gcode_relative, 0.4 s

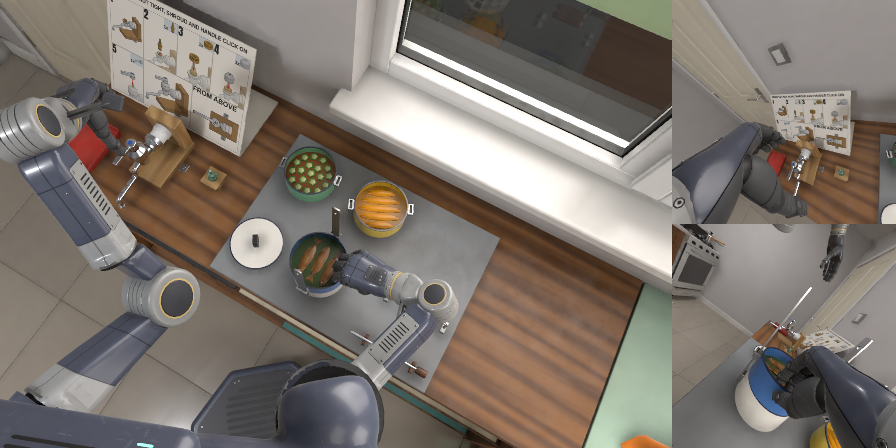R 343 -281 111, 26 35 -90, 55 71 44, 0, tips 18 39 124, 24 55 126, 5 52 125, -12 56 122, -27 49 109. L 604 75 426, 5 -15 -99, -99 -11 -4, 86, tips 15 4 124, 21 -96 126, 4 -98 125, -13 -98 122, -28 -98 106. Base. Camera 100 -216 1175, 33 -7 -94, -17 -99 1

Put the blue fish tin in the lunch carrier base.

T1 G91 G1 X0.1 Y-0.3 Z0.1 A0.0 B0.0 C0.0 S13.4
T1 M100 (thumb) -0.6 -13.2 1.9
T1 M100 (index) 0.6 12.1 0.9
T1 M100 (middle) 0.0 9.5 0.7
T1 M100 (ring) -0.2 8.8 0.0
T1 M100 (little) -0.1 11.6 -0.2
T2 G91 G1 X1.6 Y-2.4 Z0.5 A0.0 B0.0 C0.0 S50.3
T2 M100 (thumb) 0.1 -16.1 0.2
T2 M100 (index) -0.1 13.9 0.2
T2 M100 (middle) 0.1 15.0 0.0
T2 M100 (ring) 0.1 15.3 0.0
T2 M100 (little) 0.5 13.4 2.1
